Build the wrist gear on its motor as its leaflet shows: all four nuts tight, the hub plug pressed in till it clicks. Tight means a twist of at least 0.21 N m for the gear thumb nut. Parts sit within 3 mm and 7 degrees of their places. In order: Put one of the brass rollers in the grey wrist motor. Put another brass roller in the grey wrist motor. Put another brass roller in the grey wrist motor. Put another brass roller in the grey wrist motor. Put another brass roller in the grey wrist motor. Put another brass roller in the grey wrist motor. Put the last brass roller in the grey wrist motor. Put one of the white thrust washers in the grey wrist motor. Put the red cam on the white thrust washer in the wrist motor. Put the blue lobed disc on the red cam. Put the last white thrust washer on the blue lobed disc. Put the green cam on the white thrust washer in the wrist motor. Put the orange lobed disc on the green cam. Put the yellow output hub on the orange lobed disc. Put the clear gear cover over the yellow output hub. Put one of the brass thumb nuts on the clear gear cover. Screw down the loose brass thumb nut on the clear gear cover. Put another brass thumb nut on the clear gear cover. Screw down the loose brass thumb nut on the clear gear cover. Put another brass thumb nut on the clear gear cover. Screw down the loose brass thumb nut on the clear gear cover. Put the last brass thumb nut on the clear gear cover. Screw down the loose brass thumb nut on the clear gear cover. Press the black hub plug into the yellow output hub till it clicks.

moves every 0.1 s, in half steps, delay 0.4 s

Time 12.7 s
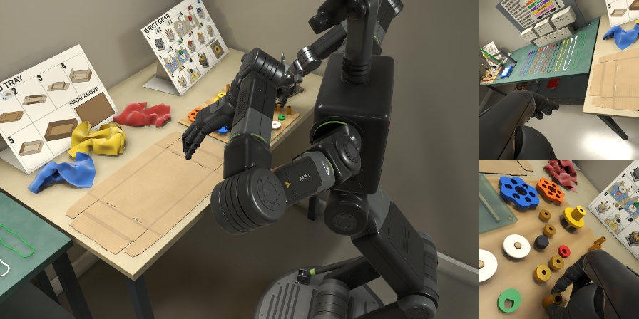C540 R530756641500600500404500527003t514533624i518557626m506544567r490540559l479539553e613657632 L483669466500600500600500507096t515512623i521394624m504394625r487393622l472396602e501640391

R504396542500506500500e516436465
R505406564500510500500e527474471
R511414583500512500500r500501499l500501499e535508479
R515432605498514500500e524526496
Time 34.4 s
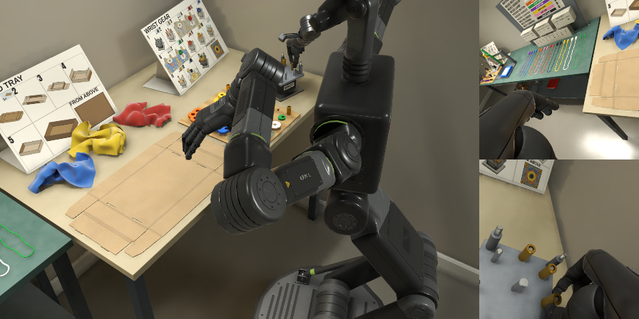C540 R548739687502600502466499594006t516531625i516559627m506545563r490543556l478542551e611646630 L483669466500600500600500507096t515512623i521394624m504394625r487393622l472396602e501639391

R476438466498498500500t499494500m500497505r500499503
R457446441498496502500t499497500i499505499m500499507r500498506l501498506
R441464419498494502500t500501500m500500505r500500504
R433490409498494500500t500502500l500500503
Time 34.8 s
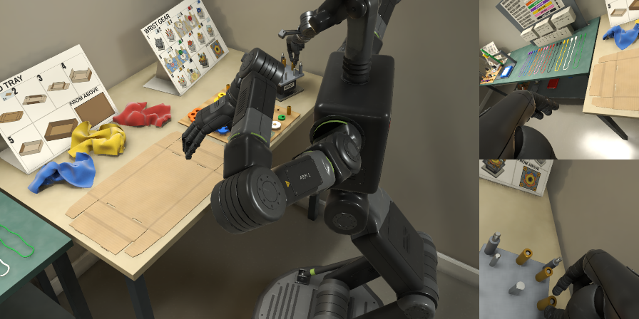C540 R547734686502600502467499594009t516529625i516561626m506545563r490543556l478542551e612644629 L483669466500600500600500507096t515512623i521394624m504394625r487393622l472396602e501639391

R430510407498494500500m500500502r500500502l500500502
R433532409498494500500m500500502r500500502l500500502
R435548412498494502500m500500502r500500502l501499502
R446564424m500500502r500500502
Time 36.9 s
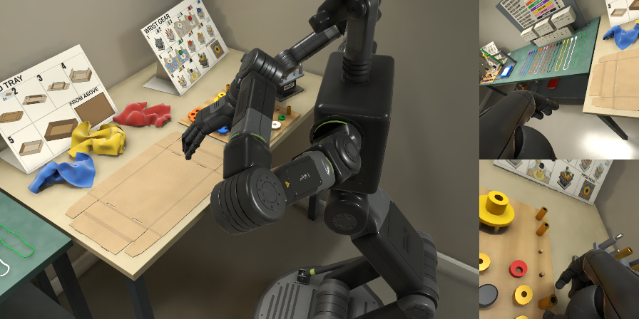C540 R521755648500600500458500591020t515522625i515571625m506543574r490540566l479539559e598666638 L483670466500600500600500507096t515512623i521394624m504394625r487393622l472396602e501640391

hold
Rt500505500i500497500
Rt500507500i500495500
hold
Rt500506500i500495500
Rt500505500i500495500
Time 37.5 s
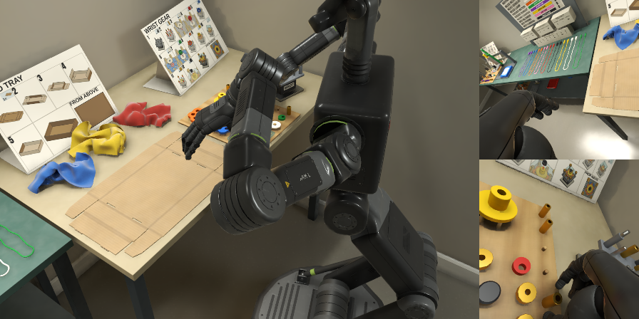C540 R521757648500600499458500591019t515523625i515571625m506543574r490540566l479539559e598667638 L483670466500600500600500507096t515512623i521394624m504394625r487393622l472396602e501639391

Rt500505500i500495500
Rt500505500i500495500
Rt499505500i500495500
Rt499501500
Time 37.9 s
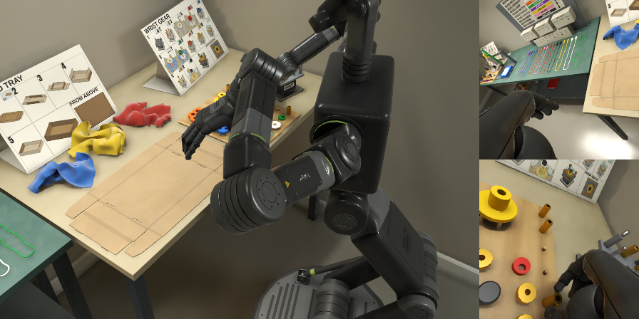C540 R521757648500600499458500591008t516531625i516565626m506543574r490540566l479539559e598667638 L483670466500600500600500507096t515512623i521394624m504394625r487393622l472396602e501639391

Rt500506498i500494498m500500499r500500499
Rt502512496i502490496m500500497r500500497l500500498
Rt502517494i502487495l501500497
Rm500500497r500500497
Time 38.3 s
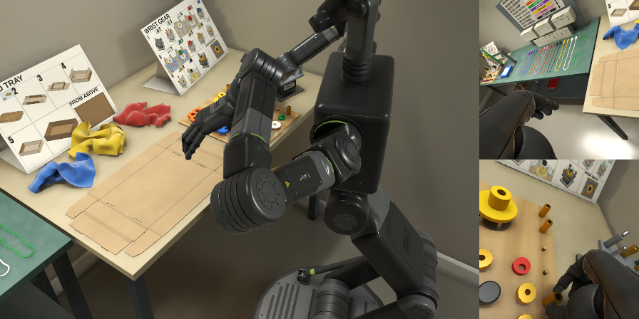C540 R521757648500600499458500591004t515534625i516561626m506543574r490540566l479539559e598667638 L483670466500600500600500507096t515512623i521394624m504394625r487393622l472396602e501639391

Ri502486496m500500497r500500497l501501497
Ri502486495m500500497r500500497
Rm500500497r500500497l500500498
Rm500500497r500500497l500500498
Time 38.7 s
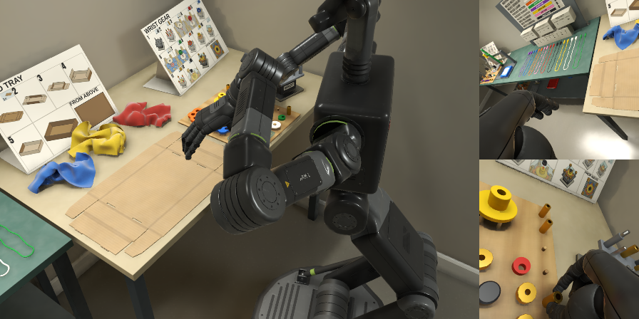C540 R521757648500600499458500591002t515535624i516560625m506544572r490540563l479539557e598667638 L483670466500600500600500507096t515512623i521394624m504394625r487393622l472396602e501639391

hold
R498488500m500500497r500501497l500501498
R498468500
R499440504m500500497l500501498
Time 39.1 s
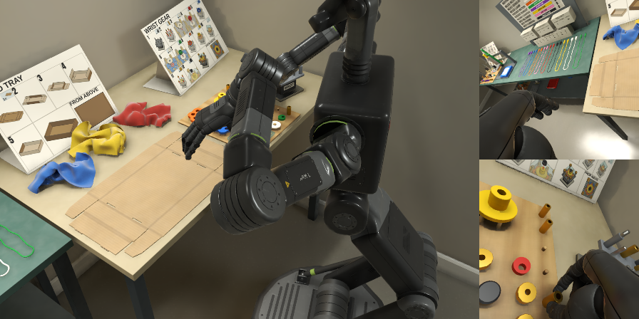C540 R521757648500600499458500591002t516535624i516560625m506544569r490540560l479539555e598667638 L483670466500600500600500507096t515512623i521394624m504394625r487393622l472396602e501639391

R500418512500502500500
R501406530500504500500m500501498r499501499l500501499
R503400552500506500500
R504410577500506500500
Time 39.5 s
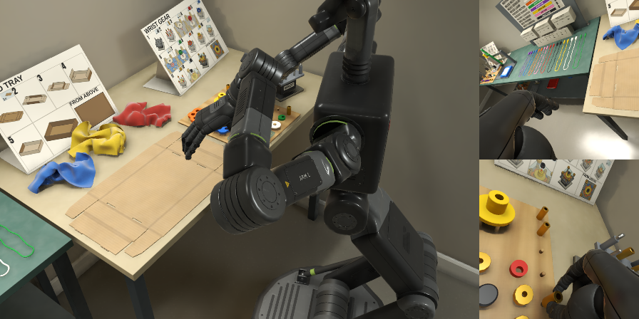C540 R521751648500600499458500591002t516535624i516560625m506544565r490541557l479540552e599663638 L483670466500600500600500507096t515512623i521394624m504394625r487393622l472396602e501639391

R505428595500506500500m500500499r500502499
R506452599500506500500
R505476595500508500500
R503500575500506500500
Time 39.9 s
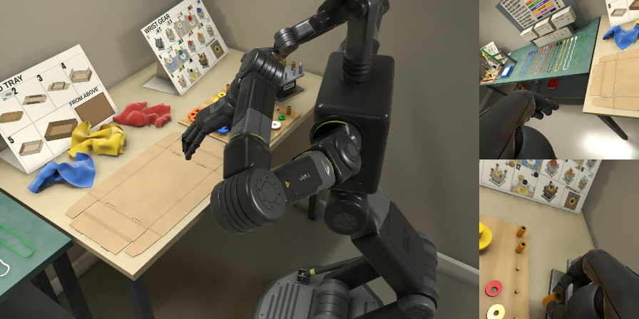C540 R521734656499600500461500592002t516535624i516560625m506545563r490542556l478541551e604655635 L483670466500600500600500507096t515512623i521394624m504394625r487393622l472396602e501639391

R503520548500504500500
R500522524
R499512508502502500500
hold
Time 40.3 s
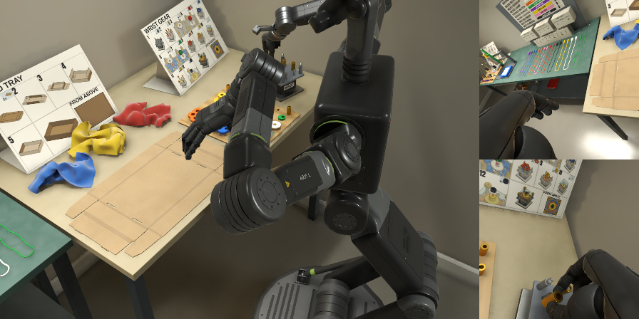C540 R523726677499600499466501594002t516535624i516560625m506545563r490543556l478541551e605653635 L483669466500600500600500507096t515512623i521394624m504394625r487393622l472396602e501640391

hold
hold
hold
R499500496506500499500
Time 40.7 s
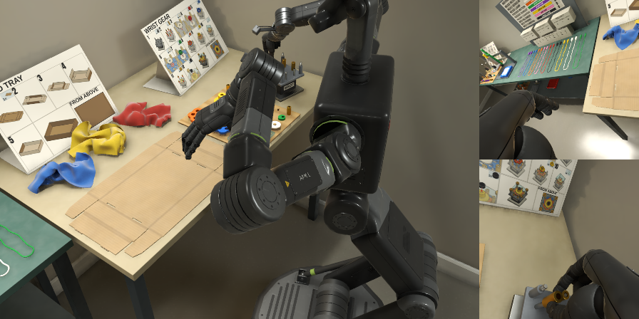C540 R523730681499600499467501594002t516535624i516560625m506545563r490543556l478541551e603655635 L483669466500600500600500507096t515512623i521394624m504394625r487393622l472396602e501640391

R499504492510500500500
R499506492508500501500
R497508496
R498510498
R498512498
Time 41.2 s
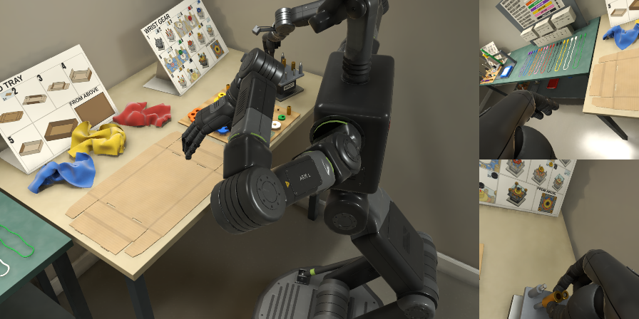C540 R523730680500600501467499594002t516535624i516560625m506545563r490543556l478541551e604655635 L483669466500600500600500507096t515512623i521394624m504394625r487393622l472396602e501639391

R498510498
R498510498
R498510498
R498510498
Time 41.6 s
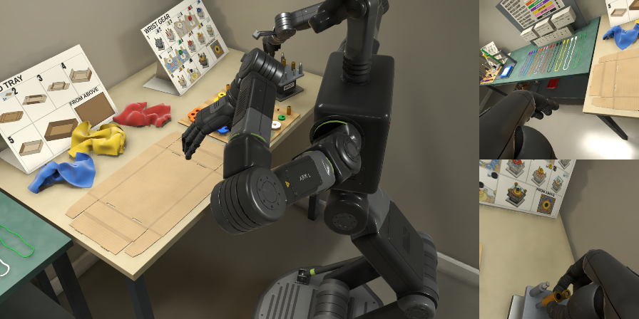C540 R523732680499600504467496594002t516535624i516560625m506545563r490543556l478541551e603656636 L483669466500600500600500507096t515512623i521394624m504394625r487393622l472396602e501639391

R498510498
R498510498
R498508498
R500508498
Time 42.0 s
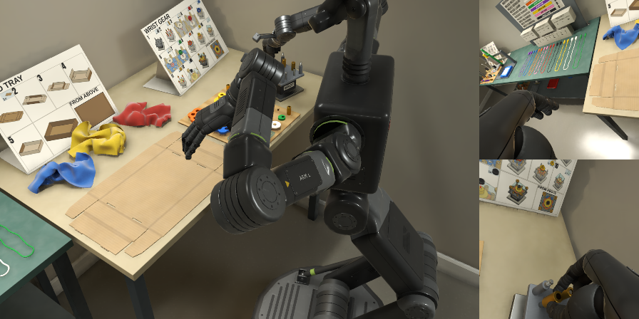C540 R523734680499600504467496594002t516535624i516560625m506545563r490543556l478541551e603656636 L483669466500600500600500507096t515512623i521394624m504394625r487393622l472396602e501639391

R500510498
R498510498
R498506498
hold
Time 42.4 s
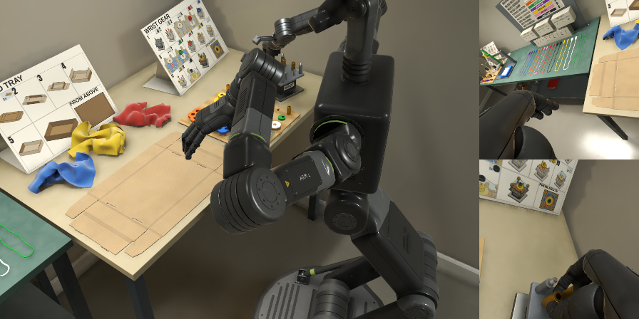C540 R523737680499600504467496594002t516535624i516560625m506545563r490543556l478541551e602658636 L483669466500600500600500507096t515512623i521394624m504394625r487393622l472396602e501639391

hold
Rt500511497i502489497
R498496498t500504499i501496499
R498494498t500499500i500501500
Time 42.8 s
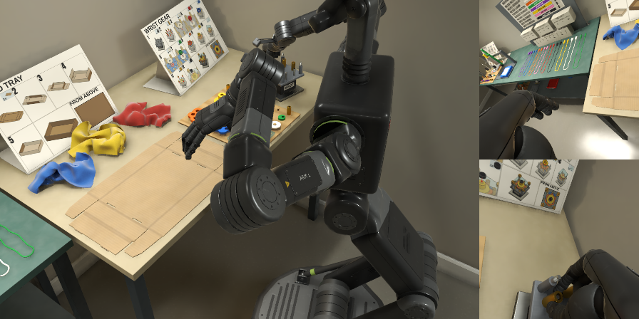C540 R523739680499600504467496594002t516535624i516560625m506545563r490543556l478541551e602658636 L483669466500600500600500507096t515512623i521394624m504394625r487393622l472396602e501639391

R498492498t500499500
R498478498t500498500i499502500
R497460496t500498500
R489436494t500493500i499505500m500500502r500499501l500499501
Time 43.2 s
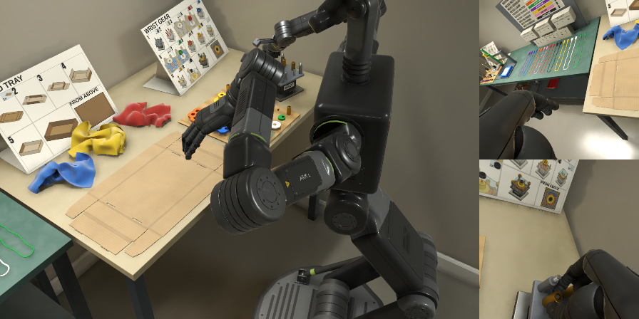C540 R523739680499600504467496594003t515535625i516561626m506545563r490543556l478541551e602658636 L483669466500600500600500507096t515512623i521394624m504394625r487393622l472396602e501639391

R472422489i500504500r500499502l501498503
R437436479498498498500m500499507r500498506l501498505
R407470468496498499500m500499504r500499504
R392516465496500499500m500499507r500497504
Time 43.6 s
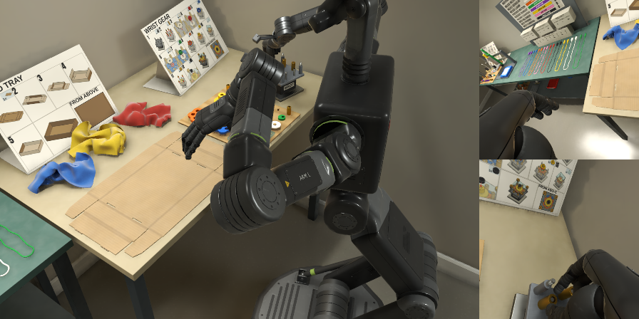C540 R523732680499600504467496594008t515531625i515564626m506545563r490543556l478541551e603656636 L483669466500600500600500507096t515512623i521394624m504394625r487393622l472396602e501639391

R397552468496500499500m500500505r500499505l500500502
R411580471m500500505
R431588476498500500500l500500502
R458586483m500500502l500500502e456554494
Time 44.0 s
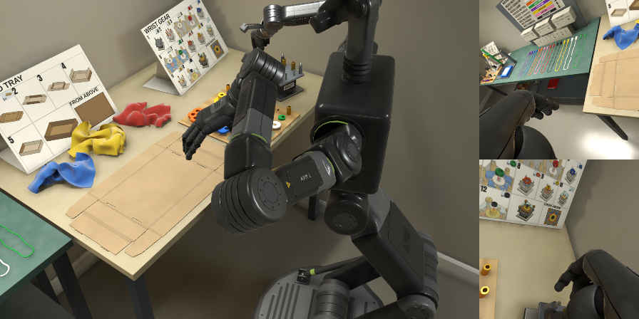C540 R510723675499600503466497594014t515526625i515567626m506544568r490541561l479539556e598664638 L483669466500600500600500507096t515512623i521394624m504394625r487393622l472396602e501639391

R478574490r500500501
R491544496l501500502
R497518496
hold
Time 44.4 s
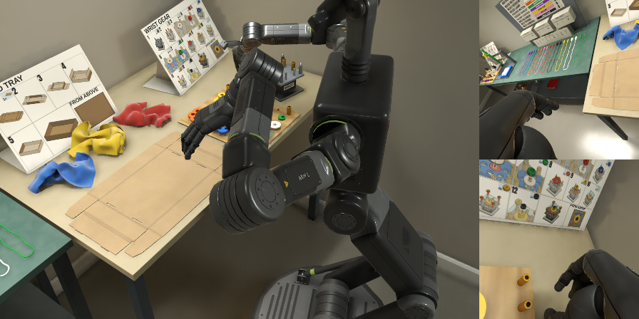C540 R493742669500600500466500594014t515526625i515567626m506543574r490540565l478539558e580688639 L482670466500600500600500507096t515512623i521394624m504394625r487393622l472396602e501640391

hold
hold
hold
hold
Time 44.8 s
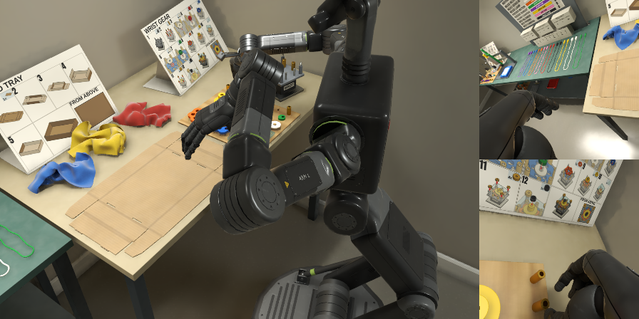C540 R491748669500600500466500594014t515526625i515567626m506543574r490540566l479539560e579691639 L483669466500600500600500507096t515512623i521394624m504394625r487393622l472396602e501640391

R502496500
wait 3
R500520500t500496500i500504500
R498540500
R498546498500500498500
R498536498
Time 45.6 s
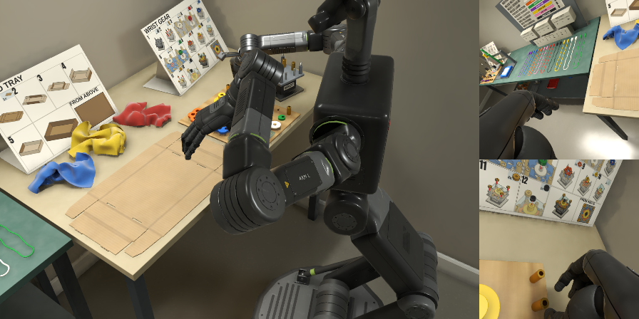C540 R492747669500600500466500594014t515526625i515567626m506543574r490540566l479539560e579691639 L483670466500600500600500507096t515512623i521394624m504394625r487393622l472396602e501640391

R500520498
hold
hold
Rt500505500i500496500
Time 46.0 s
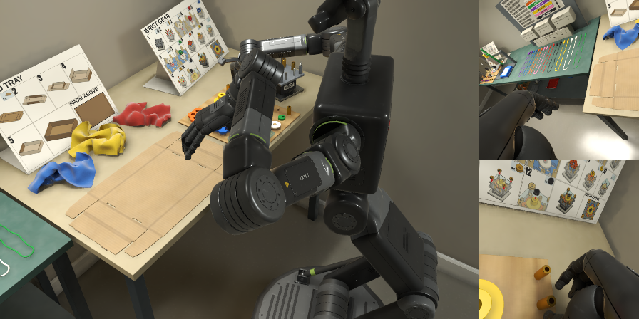C540 R492755669501600500466500594020t515523625i515571626m506543574r490540566l479539560e578694638 L483670466500600500600500507096t515512623i521394624m504394625r487393622l472396602e501640391

Rt500507500i500493500
hold
Rt500506500i500493500
Rt500505500i500493500
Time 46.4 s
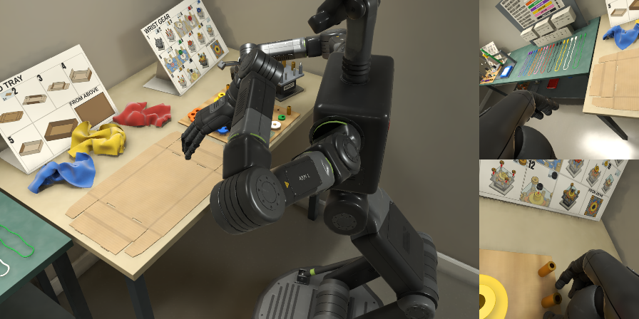C540 R492757669501600500466500594020t515522625i515571626m506543574r490540566l479539560e578694638 L483670466500600500600500507096t515512623i521394624m504394625r487393622l472396602e501640391

Rt500505500i501493500
Rt500505500i501493500
Rt500503499i501495499
Rt501509497i501490496m500500498r500500498l500500498
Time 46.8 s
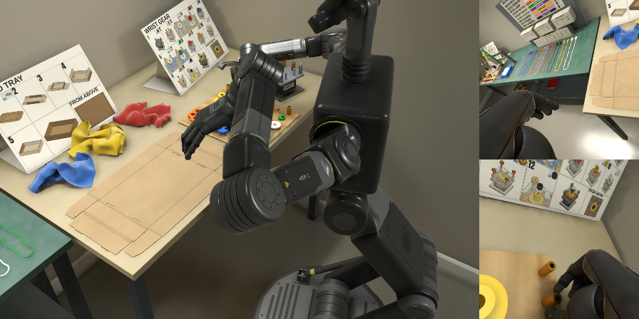C540 R492757669501600500466500594007t515531625i515562626m506543574r490540566l479539560e578694638 L482670466500600500600500507096t515512623i521394624m504394625r487393622l472396602e501640391

Rt501514495i502486494m500500497r500500497l500500497
Rt501516494i502485494m500500497
Rt502516495m500500497r500500497l501500497
Rt502511497i502490497m500500497r500500497
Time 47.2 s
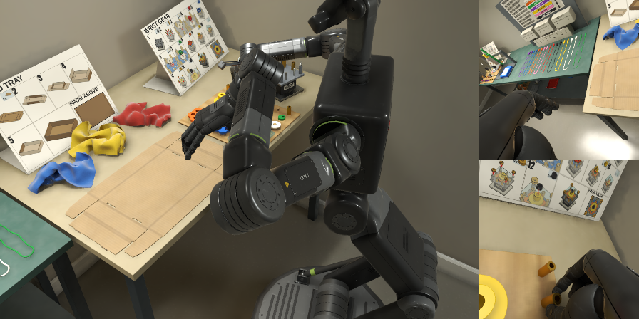C540 R492756669500600500466500594004t515532625i516559627m506543574r490540566l479539560e578694638 L483670466500600500600500507096t515512623i521394624m504394625r487393622l472396602e501640391

Rt501507498i501493498m500500497l501501498
Rm500500497r500500497l500500498
Rm500500497l500500498
R500488498m500500497r500501498l500501498
